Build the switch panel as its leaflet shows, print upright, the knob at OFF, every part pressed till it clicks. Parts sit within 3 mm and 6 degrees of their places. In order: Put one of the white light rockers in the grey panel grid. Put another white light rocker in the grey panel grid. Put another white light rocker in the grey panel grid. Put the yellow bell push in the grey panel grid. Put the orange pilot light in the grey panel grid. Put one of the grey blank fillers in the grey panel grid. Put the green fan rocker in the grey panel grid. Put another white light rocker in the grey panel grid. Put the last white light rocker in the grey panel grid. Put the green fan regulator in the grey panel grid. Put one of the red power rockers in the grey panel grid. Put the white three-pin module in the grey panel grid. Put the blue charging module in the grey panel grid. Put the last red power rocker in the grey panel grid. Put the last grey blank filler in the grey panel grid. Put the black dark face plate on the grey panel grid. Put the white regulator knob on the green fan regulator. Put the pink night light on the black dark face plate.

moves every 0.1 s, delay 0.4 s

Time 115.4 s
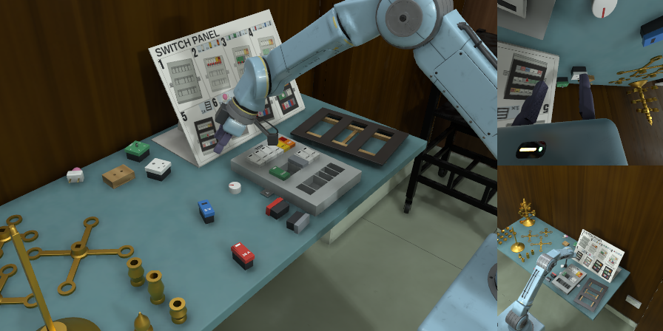C535 R479643473450586499501499400053e566557437

R472512497500513497500
R484512498499509497500
R494507500
R498503500500501500500
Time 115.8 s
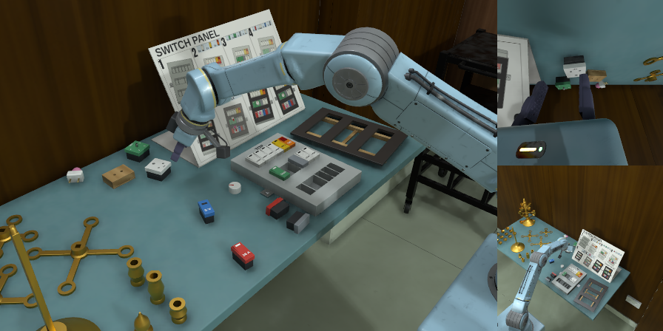C535 R457647470458590512473500404053e545573423

hold
hold
hold
hold
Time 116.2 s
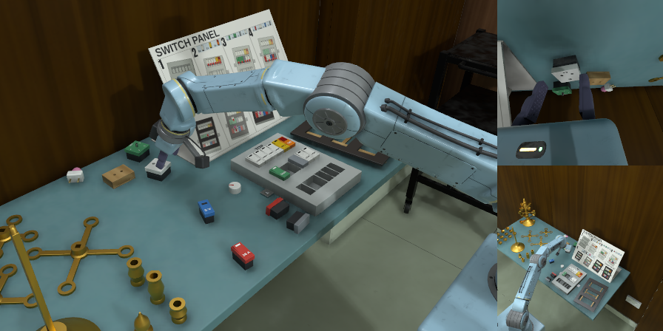C535 R450651469463591515462500407053e537587420

hold
R498502502500501500500
R495505503
R491510504500502500500
R488513505
R488514505
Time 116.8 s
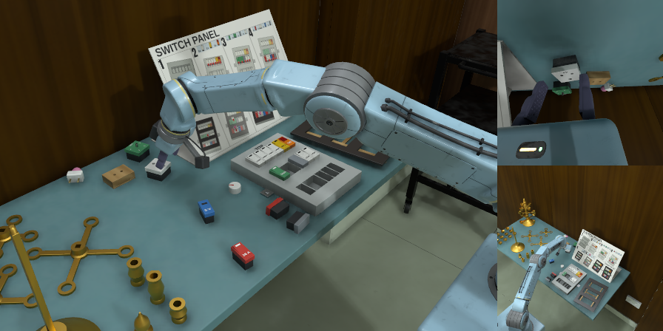C535 R450651469462591515462500408053e537587420

R492512505
R495508503
R497505501500500500495
R499502501
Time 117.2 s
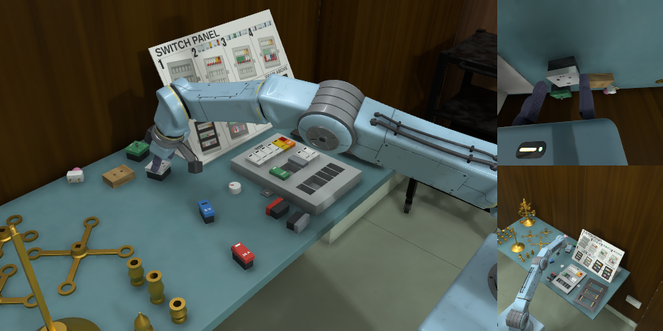C535 R446655471463591516460500408053e535595422

R500500501
hold
R500501500500500500485
hold
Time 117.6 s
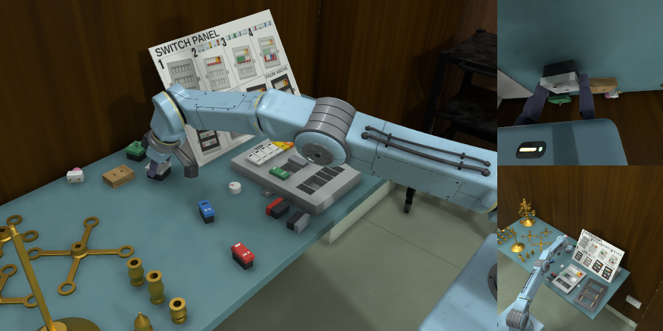C535 R444658472463591516460500408047e535605425

R500500500
hold
hold
hold
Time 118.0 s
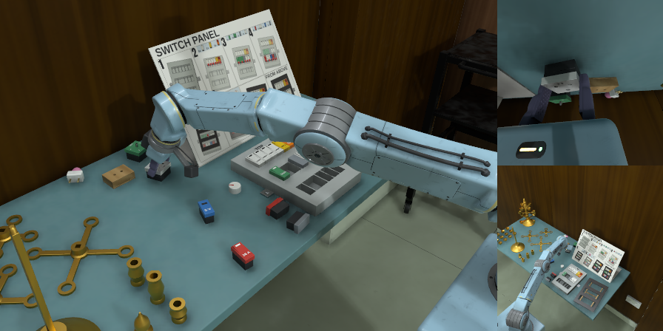C535 R444658472463591516460500408044e535605425

hold
hold
R500493500
R500486498500501500500
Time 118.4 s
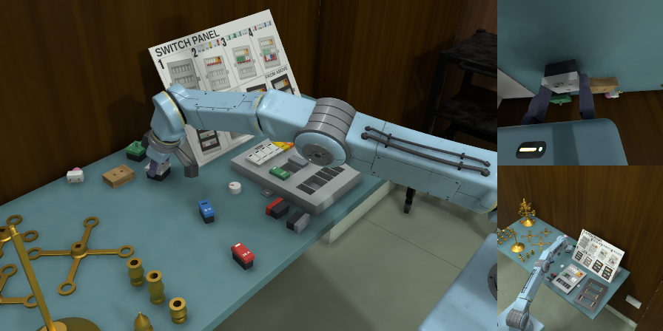C535 R444658472463591516460500408043e535605425

R502482487500505500500
R503482473500508500500
R505487460501511500500
R507495453501513499500e496467447
R507502450500513499500
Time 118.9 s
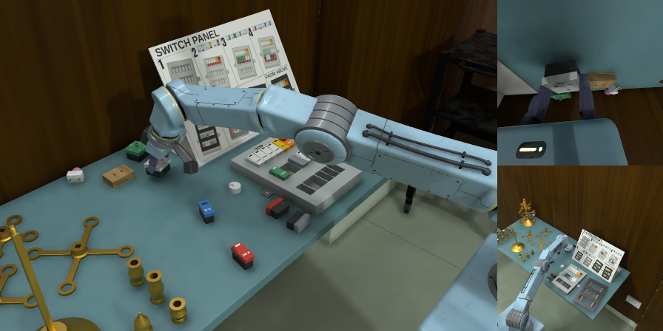C535 R444655472463591517458500409043e535603425

R506506452500512500500
R505513463500510500500
R504518475500508499500
R502519487500505499500
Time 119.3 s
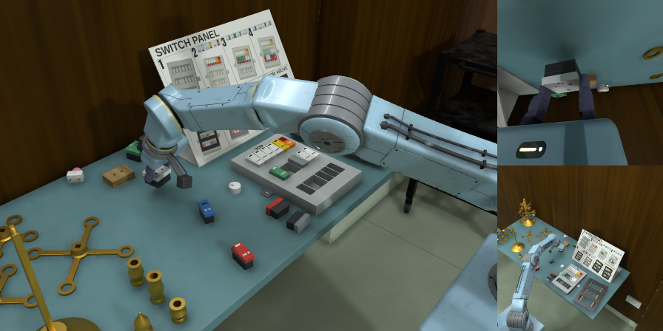C535 R447651454466591523444500417043e534587408

R501514495
R500507500
R500504500
hold
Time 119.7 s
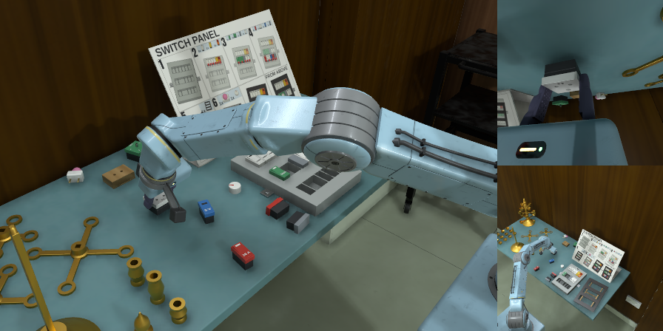C535 R449657440470591527433500426043e533584391

hold
hold
R500504500500500500510
hold
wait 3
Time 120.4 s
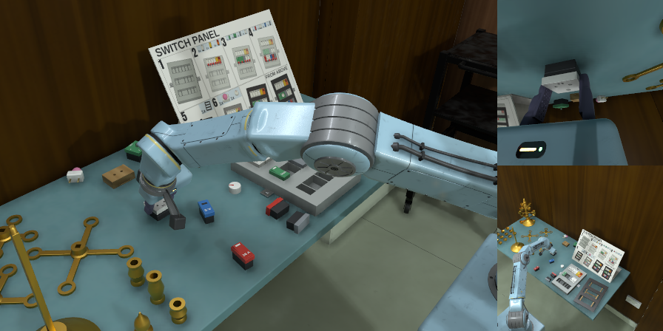C535 R449658439470591528432500427043e532585390

hold
R499492499500500500515
R499484498499498499500
R501482496497490496500
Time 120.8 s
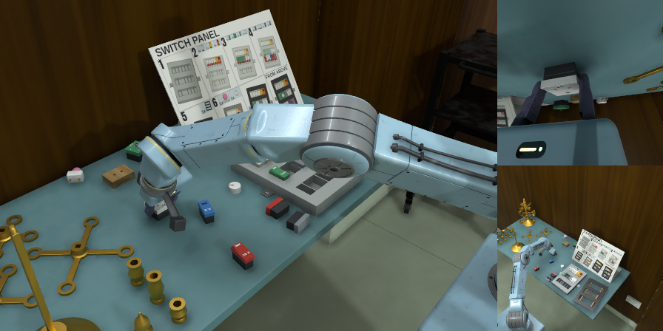C535 R449659439470591528432500427053e532586390

R505487494494480492500
R510493495492472488500
R513496496492467485500
R517499500494465483500
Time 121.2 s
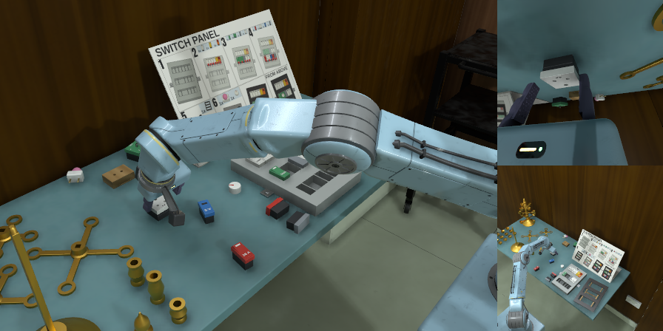C535 R448655438471592526434500425068e533584390

R520501504496465483500
R521500509498465483500
R520500512500465482500
R519500516503465482500
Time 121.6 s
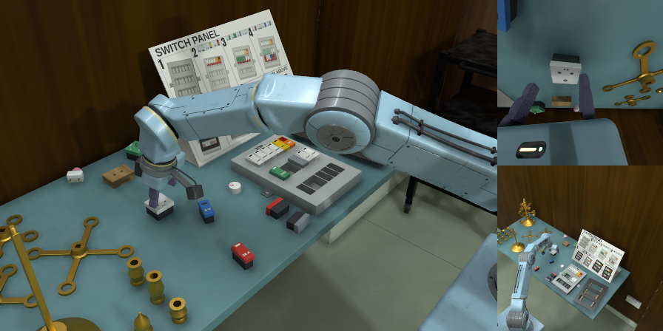C535 R453652436483598506472501404068e535582401

R518500520505465483500
R516498525507465484500
R512498528509465485500
R508498530512465487500
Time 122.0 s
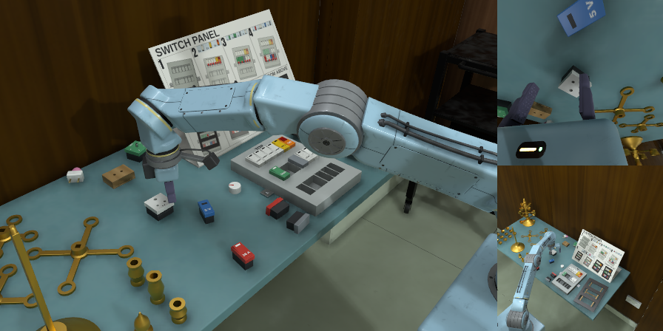C535 R462652441508600502523501403068e533590410

R505497531513465489500
R500496533515465490500
R494496535516465492500e501486487
R489496533517465495500
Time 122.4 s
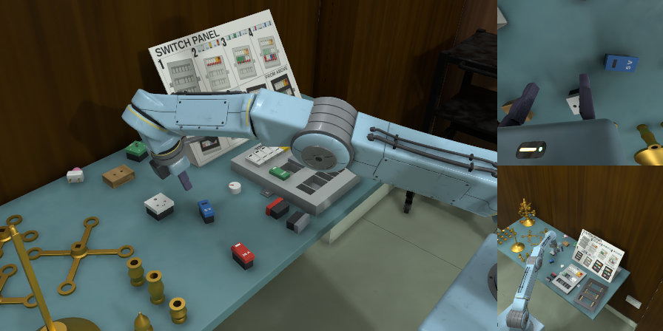C535 R468652452524594523569500427068e532598412

R485494533517465497500
R481494531517466499500
R478495529517467502500
R476495526516468504500
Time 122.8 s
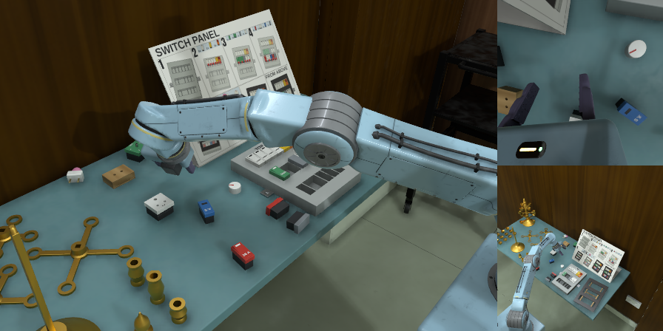C535 R467650466517582555596500471068e532593408

R474496524514469505500
R473498523513470507500
R474498521512473508500
R476503521508479507500
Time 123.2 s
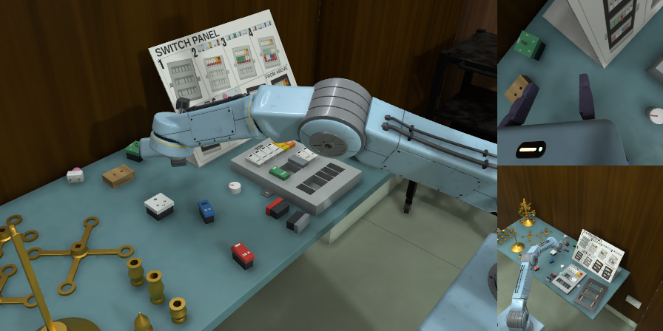C535 R459647480485565575598500520068e533587405

R479508524504486505500
R486510523502493503500
R492511515
R496507506
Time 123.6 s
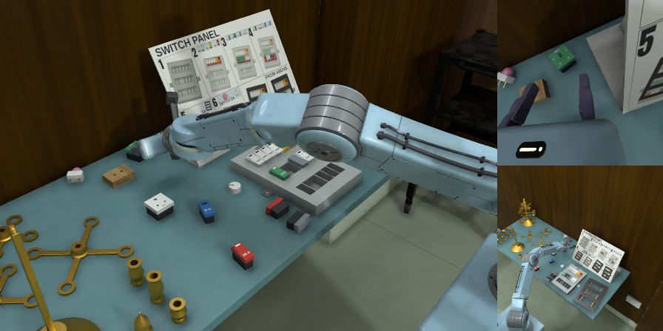C535 R448646489449548572581499558068e533589405

hold
hold
hold
hold
